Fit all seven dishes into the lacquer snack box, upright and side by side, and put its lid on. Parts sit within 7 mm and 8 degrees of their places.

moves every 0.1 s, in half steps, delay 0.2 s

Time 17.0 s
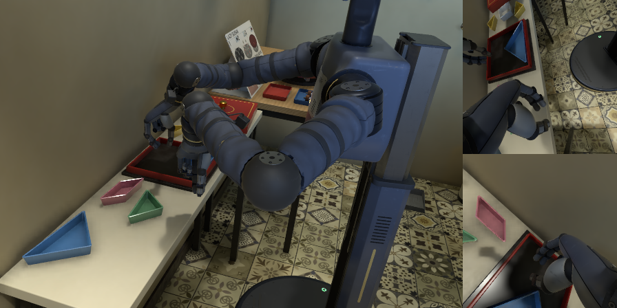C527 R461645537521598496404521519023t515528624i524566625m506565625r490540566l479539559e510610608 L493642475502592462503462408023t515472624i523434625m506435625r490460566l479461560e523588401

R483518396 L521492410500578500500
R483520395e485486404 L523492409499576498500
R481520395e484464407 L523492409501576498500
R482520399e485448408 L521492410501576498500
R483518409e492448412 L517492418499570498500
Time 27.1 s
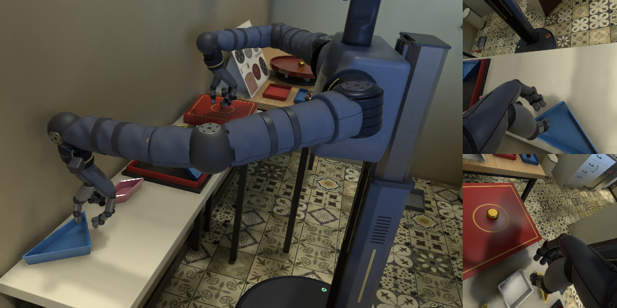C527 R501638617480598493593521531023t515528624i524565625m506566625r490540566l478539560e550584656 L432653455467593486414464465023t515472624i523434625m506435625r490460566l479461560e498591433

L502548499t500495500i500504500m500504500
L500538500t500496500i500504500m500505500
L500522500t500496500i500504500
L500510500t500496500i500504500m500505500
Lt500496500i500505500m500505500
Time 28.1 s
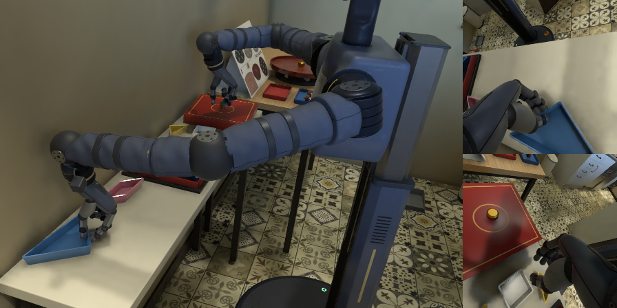C527 R501638617480598493593521531023t515528624i524565625m506566625r490540566l478539560e550584656 L432664455467593486414464465002t515463625i524445626m506446626r490460566l479461560e498596436

L501466502497498505500t502481492i498507496m499508495l501500497
L506444513498494507500t502482493m499508496r500500497e504470474
L511432528498486507500t502482493i498508497m499509496r500500497l501499497
L521446561497470505500r500500497
L527470590499454502500r500500497l500500498
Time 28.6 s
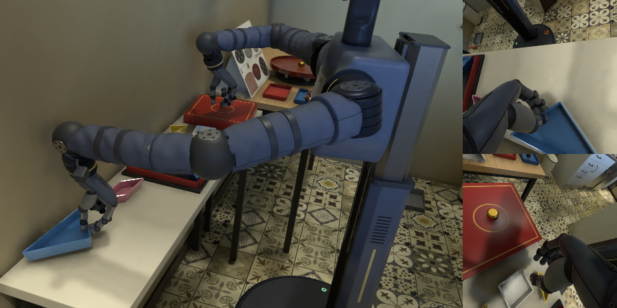C527 R501638617481598493593521531023t515528624i524565625m506566625r490540566l478539560e550584656 L432657456464592484415461464000t515461624i524446625m506446625r490460563l479461557e499593432

L530488606500446500500r500500497l500500498
L531496608500444500500
L533500607500444500500i498508497r500499497l500499498e490504528
L533498607502444499500e487502533
L533498607502444499500e486504538
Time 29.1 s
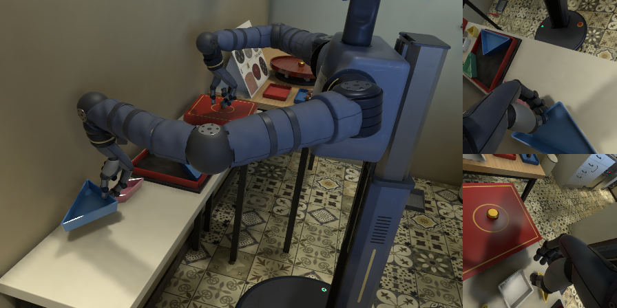C527 R501638617480598493593521530023t515528624i524565625m506566625r490540566l478539560e550584656 L439649479472591470437458434000t515461624i524446625m506446625r490460559l479461554e497592434

L532500605500444500500r500499499l500499499
L532498605500444500500
L532498605501444502500
L531498603501444502500r499499499l500499499
L531500603500444500500e489498560
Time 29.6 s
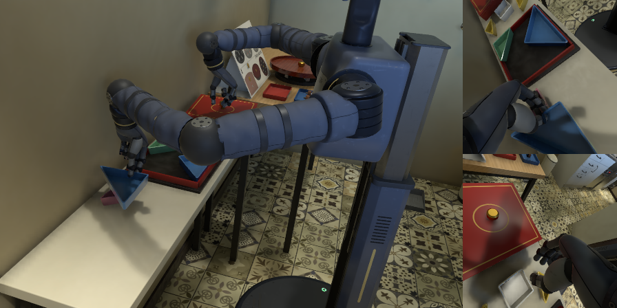C527 R501638617480598493593521531023t515528624i524565625m506566625r490540566l478539560e550584656 L448649507491591460479459411000t515461624i523446625m506446625r490459557l478459552e494594445

L531500603500444500500e490494564
L529498602500444500500
L528498592500450500500
L523498577500458500500
L515498543501474502500
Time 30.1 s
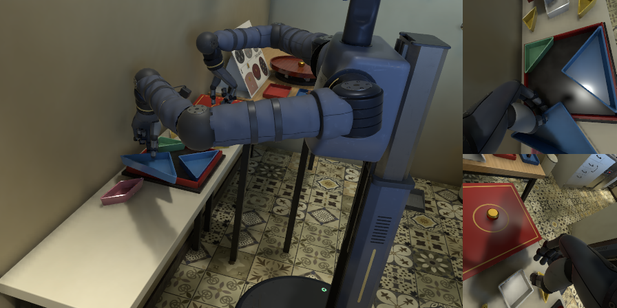C527 R501638617480598494593521531023t515528624i524565625m506566625r490540566l478539560e550584656 L457650535512591461526459413000t515461624i523446625m506446625r490458556l478458551e491594462

L506498513
hold
hold
L500500500
hold
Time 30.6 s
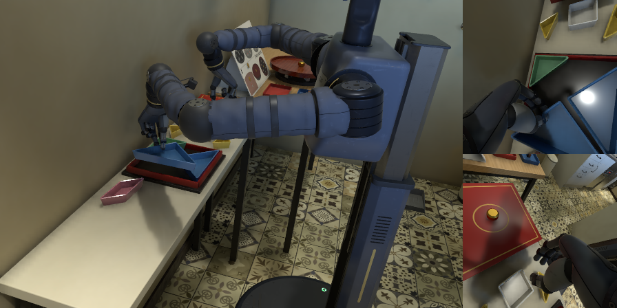C527 R501638617480598493593521531023t515528624i524565625m506566625r490540566l478539560e550584656 L461649546519591464543459420000t515461624i523446625m506446625r490458556l478458551e491594470

hold
L500500500
hold
L500500500498500499500
hold
hold
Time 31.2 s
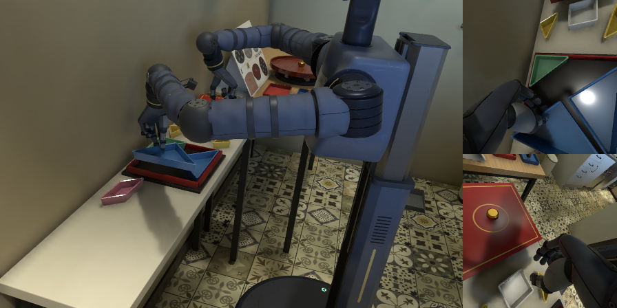C527 R501638617480598493593521531023t515528624i524565625m506566625r490540566l478539560e550584656 L460650546519591464543460419000t515461624i523446625m506446625r490458556l478458551e491594470

L502510501498504501500
L503524503494508502500
L503532503494508502500
L503532503
L502532499500500500500
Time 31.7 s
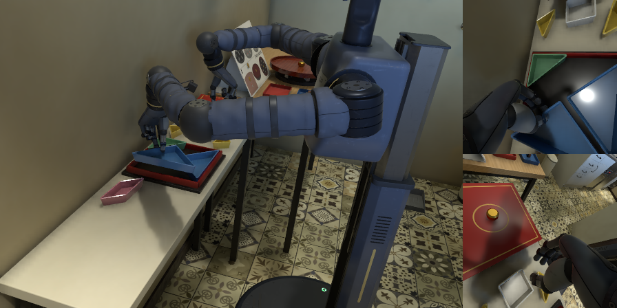C527 R501638617480598493593521531023t515528624i524565625m506566625r490540566l478539560e550584656 L461652546518590461541457419000t515461624i523446625m506446625r490458556l478458551e491595472

L499528498
L499520498
L502514501
L501508502
L500502500
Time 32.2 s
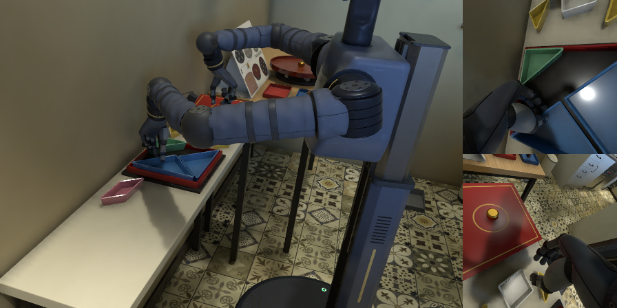C527 R501638617480598493593521531023t515528624i524565625m506566625r490540566l478539560e550584656 L461660546517590460540457419000t515461624i523446625m506446625r490458556l478458551e492599473

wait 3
Lt500486495i499506497m500506497r500499500
L499498498t500495499i500502499m500502499
L500496500t500501500i500499500m500499500r500501500
L500492500t500502500i500498500m500498500r500501500
L500480500t500503500i500497500m500497500e497484497
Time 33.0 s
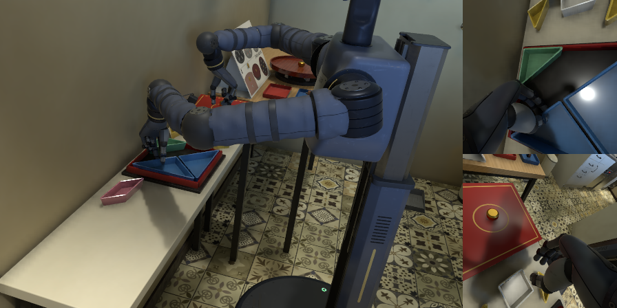C527 R501638617480598493593521531023t515528624i524565625m506566625r490540566l478539560e550584656 L461661547517590460540457419001t515462624i524446625m506446625r490457556l478458551e492600473

L499466498502498501500t500504500i500496500m500496500e493478492
L498452486507492504500t500508500i500490500m500490500r500500503l501502504e493478469
L492446467514484506500r500501503l500501503e495482437
L480462435526470515500i500494500r500501507l501502506
L473486410537458524500l500501503
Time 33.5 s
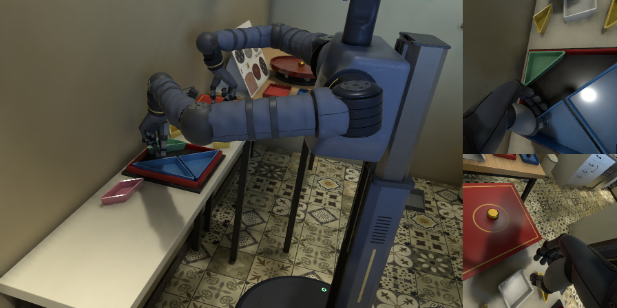C527 R501638617480598493593521530023t515528624i524565625m506566625r490540566l478539560e550584656 L460654546517591463543459419012t515467625i524440625m506441625r490459557l478459551e491596470

L472504400541452531500l500500503
L474510399540450534500r500500502l500500502
L477512403534450538500r500500502
L478514406529452541500r500500502
L479512417524456539500l501500501
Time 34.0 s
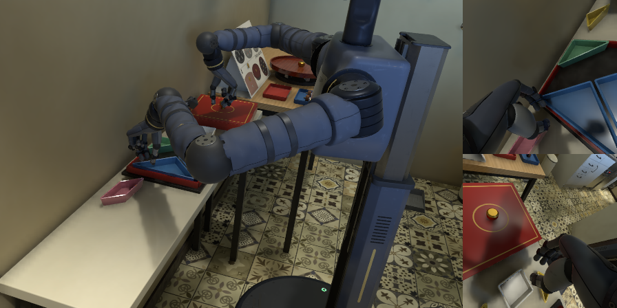C527 R501638617480598493593521531023t515528624i524565625m506566625r490540566l478539560e550583656 L453651524501600497576498435023t515472625i524434625m506434625r490460564l478460557e499601434

L483512430519464534500r500500501
L490508459510478520500
L497506489502492508500
Le496496501
L499502502
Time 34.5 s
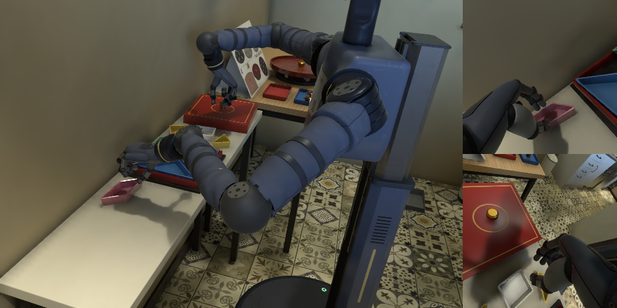C527 R501638617480598493593521531023t515528624i524565625m506566625r490540566l478539560e550583656 L447653505469594512588534468023t515472625i524434625m506434625r490460566l479460559e516612417

hold
L501504498t500495500i500504500m500505500
L502522499t500494500i500505500
L500542500m500505500
L501546502t500495500i500505500m500506500
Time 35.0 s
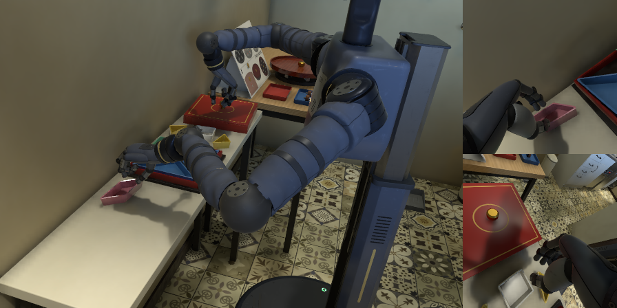C527 R501638617480598493593521531023t515528624i524565625m506566625r490540566l478539560e550583656 L447653505468594512588534468021t515471625i524435625m506435625r490460566l479460559e515611417

L500538500t500495500i500505500m500505500
L500524500t500495500i500505500m500506500
L499512498t500495500i500505500m500506500
Lt500495500i500505500m500506500
Lt499500500i500506500m500500499
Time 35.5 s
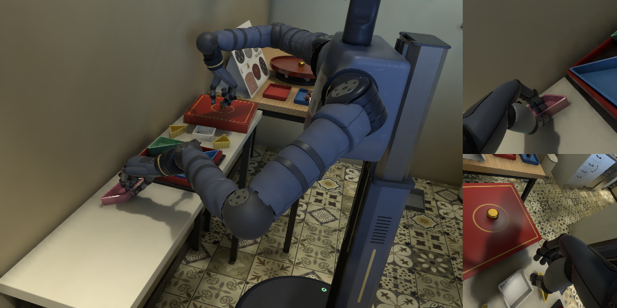C527 R501638617480598493593521531023t515528624i524565625m506566625r490540566l478539560e550583656 L447663505468594512588534468005t515463625i524443625m506444626r490460566l479460559e517616418

Lt500494498i499502499m499504498
Lt501488495i498504497m499506496r500500497l500500498
L500498500t502483494i498506497m499509496
L500482500i499507497r500500497l501500497
L501462504501500502500t501486495r500500497
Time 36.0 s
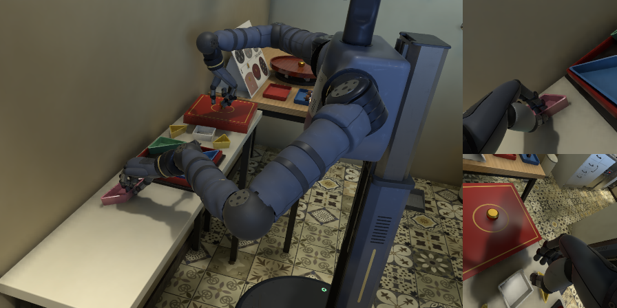C527 R501638617480598493593521531023t515528624i524565625m506566625r490540566l478539560e550583656 L447663505468594512588534468000t515461625i524445626m506445626r490460565l479460559e517616418

L504442513501500504500l501499498
L507434529i498507497r500500497l500500498e476480511
L512448561501498502500e463494543
L520472592500496500500r500499497l500500498e456516574
L524490608500496500500e457526593
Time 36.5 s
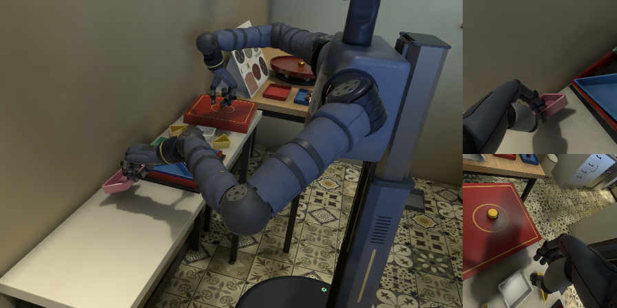C527 R501638617480598494593521531023t515528624i524565625m506566625r490540566l478539560e550584656 L448653508466593512588536468000t515460624i524445625m506446626r490460561l479460555e515613419

L525496609500496500500e462526601
L525498609501496502500r500499498l500499498e469524605
L524498608501496502500e476520608
L523500597e482514600
L520500580500498500500r500499499l500499499
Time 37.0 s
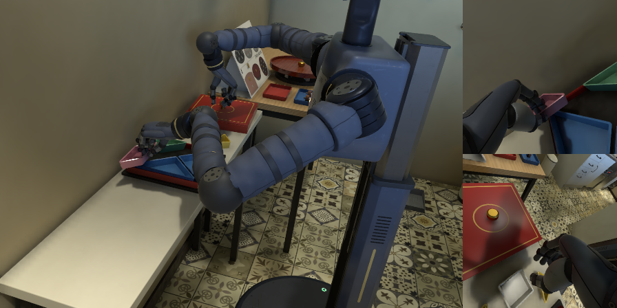C527 R501638617480598494593521531023t515528624i524565625m506566625r490540566l478539560e550584656 L454649536466593511589536472000t515460624i524445625m506446626r490459558l479460553e504619443

L512498546500498500500
hold
hold
hold
L500500500
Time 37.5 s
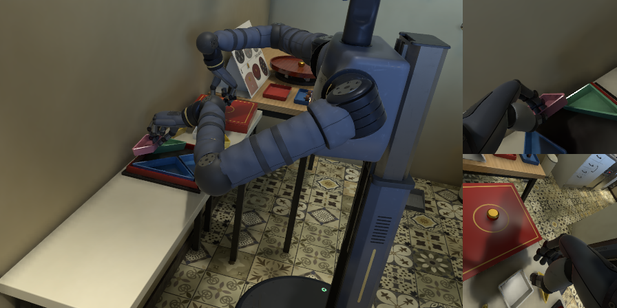C527 R501638617480598493593521531023t515528624i524565625m506566625r490540566l478539560e550584656 L457649553465593510589536474000t515460624i524445625m506446626r490458556l478458551e501621460

hold
L500508500496502501500
L500522500490506501500
L500532500488506502500
L501534502
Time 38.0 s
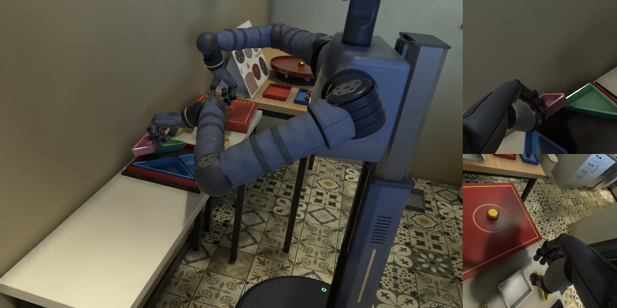C527 R501638617480598493593521531023t515528624i524565625m506566625r490540566l478539560e550584656 L457650553465593510589536473000t515460624i524445625m506446626r490458556l478458551e501621460

L500534500
L502530499
L502524499e504504499
L500518500
L498510501
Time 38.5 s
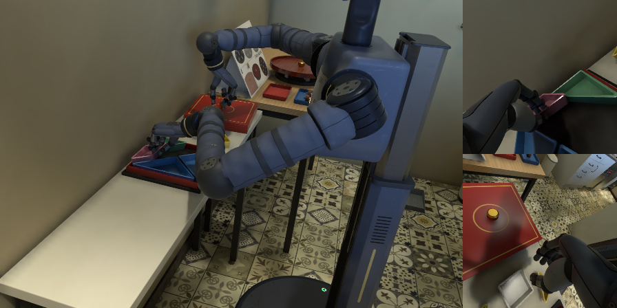C527 R501638617480598493593521530023t515528624i524565625m506566625r490540566l478539560e550584656 L457659553465593505588535468000t515460624i524445625m506446626r490458556l478458551e503624461

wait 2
Lt501489496i499506498m500506497
L500500500t500496499i500502499m500502499
L500498500t500501500i500499500m500499500
L500494500t500502500i500498500m500498500
L500482500t500503500i500497500m500497500
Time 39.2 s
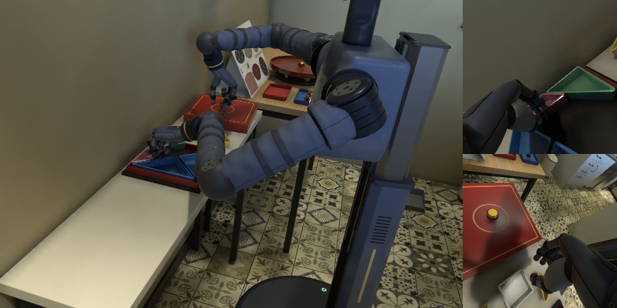C527 R501638617480598493593521531023t515528624i524565625m506566625r490540566l478539560e550584656 L457661553465593506588535468000t515460625i524445625m506445626r490458556l478458551e503624461

R503500497 L501464498t500504500i500496500m500496500
R511510476 L504446486499500498500t500511500i500491500m500490500r500501502l500502504
R523524453 L507440469499500496500r500502506l500501503
R532540434 L513450440500500492500t500506500m500494499r500500505l501502506e491472444
R537550424 L521466412498500488500r500501503e500474418
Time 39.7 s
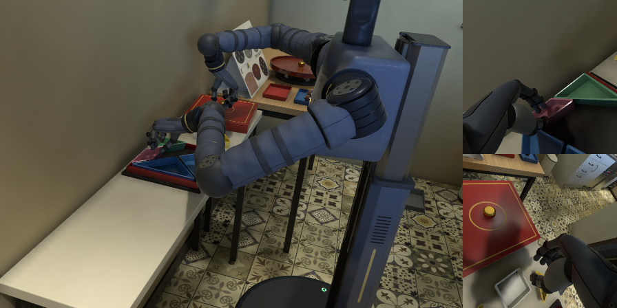C527 R503639614480598493593521530023t515528624i524565625m506566625r490540566l478539560e549584655 L458652551466594505588534468016t515468625i524437625m506438626r490458557l478459553e502622460

R537556428 L524476399498500486500r500500502l500500503e511478407
R530550441 L525484396498500486500r500500502l500500502e521480404
R517530468 L525486398496500487500r500500502l500500502e529478403
R505510490 L525488398495500485500r500500502l501501502e535474403
L527488398497500484500r500500502e542468404
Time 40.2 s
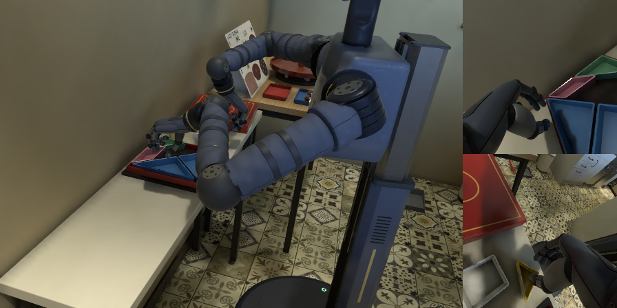C527 R512653596480598494593521531023t515528624i524565625m506566625r490540566l478539560e543591652 L464644527476597504591524468023t515472625i524434625m506434625r490459563l478460558e504616439

L527486396498500486500e549464406
L525486396498500486500r500501501e556458408
L525486396497500484500r500501501
L525486398497500484500
L524486401498500486500
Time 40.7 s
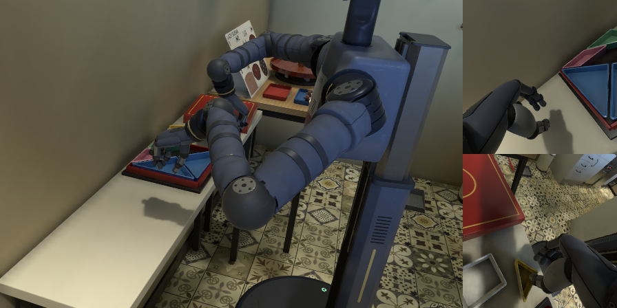C527 R512653596480598493593521530023t515528624i524565625m506566625r490540566l478539560e542591651 L472641499488599502594512467023t515472625i524434625m506434625r490460565l479461560e516607413

L523488409498500488500
L519490425497500490500
L510494457498500494500
L502498487
L499500498499500498500
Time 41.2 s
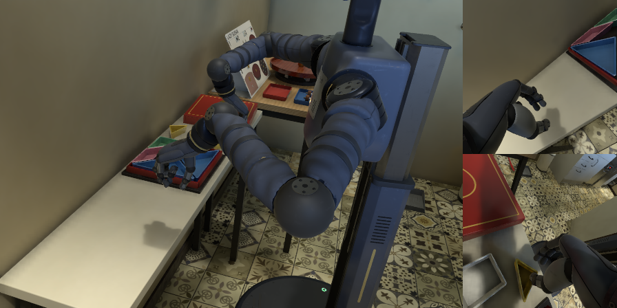C527 R512653596480598493593521530023t515528624i524565625m506566625r490540566l478539560e542591651 L478638475499600500594501467023t515472625i524434625m506434625r491460566l479461560e536594395

L498500501
hold
hold
hold
R500524500t500505500i500495500m501495500
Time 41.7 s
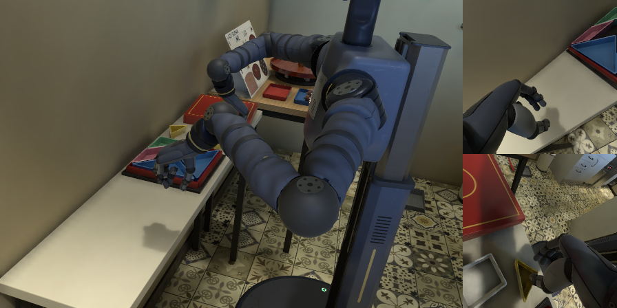C527 R512653596480598493593521530023t515528624i524565625m506566625r490540566l478539560e542591651 L478638475500600500594500467023t515472625i524434625m506434625r491460566l479461560e537593394

R500546500501500502500
R500548500t500505500i500495500m500495500
R500536500t500505500i500495500m500494500
R500522500t500505500i500495500m500495500
R502510499t500505500i500495500m500495500
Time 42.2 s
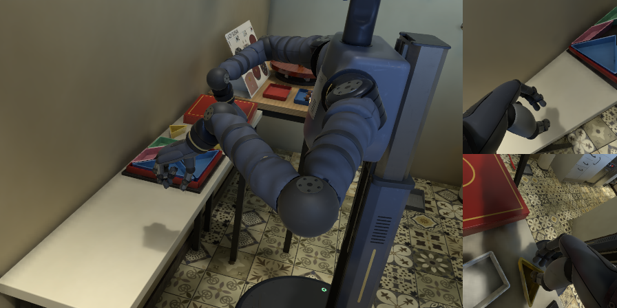C527 R512661596480598494593521531013t515533624i524560625m506561625r490540566l478539560e542594651 L478638475500600500594500467023t515472625i524434625m506434625r491460566l479461560e537593394

R500504500t500505500i500495500m500494500
Rt500505500i500495500m500494500
Rt500502499i500499499m500499499
Rt501507498i499498499m499498498r500500499l501500499
R500498500t501511496i498497498m499497497r500500497l501500497
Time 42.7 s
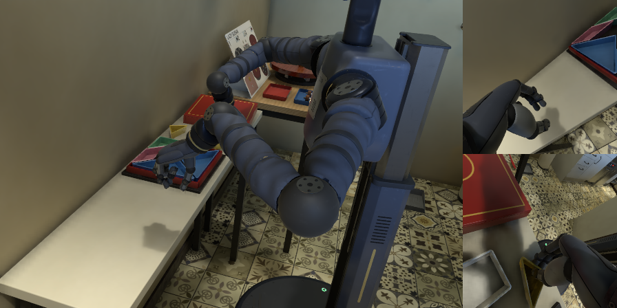C527 R512663596480598494593521531002t515537625i524554626m507554626r490540566l478539560e542595650 L478638475500600500594500467023t515472625i524434625m506434625r491460566l479461560e537593394

R500484500501500498500t501512495i498495498m499495497
R499464498t501512496i499493498m500494498r500500497l501500497
R491446492501498496500m500494498r500500497l501500497
R480436483e474476491
R455450463500496500500r500500497l500500498e451478475
R434472443497492505500i498495498r500500497l500500498e427476453
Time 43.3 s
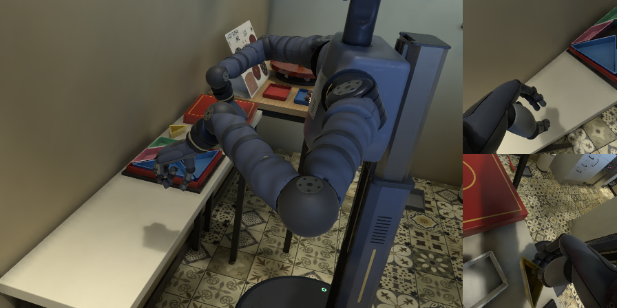C527 R511657595482598494593519531000t515539624i524554626m506554626r490540562l479539556e541593650 L478638475500600500594500467023t515472625i524434625m506434625r491460566l479461560e537593394

R423488432498490507500e422484444
R420496430499490509500e429498440
R421500432497490509500r500501498l500501499e437504438
R421500432497490509500e440498433
R421500432497490509500
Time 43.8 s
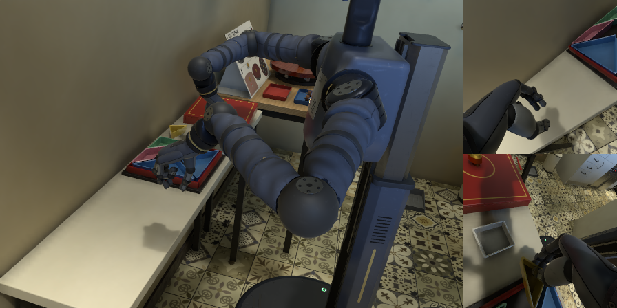C527 R494649580479597492590523537000t515539624i523554626m506554626r491540559l479539553e523589637 L478638475500600500594500467023t515472625i524434625m506434625r491460566l479461560e537593394

R423500432497492509500r499501499l500501499
R429500438496492507500
R442500449496492507500
R466498471r500502499l500501499
hold
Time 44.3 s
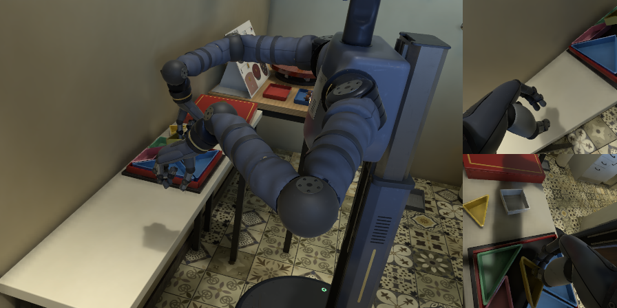C527 R473649562473595487585530544000t515539624i523554626m506554626r490541557l478541552e509589618 L478638475500600500594500467023t515472625i524434625m506434625r491460566l479461560e537593394

hold
hold
R498514501502500493500
R496528499505500488500
R497536497503500491500
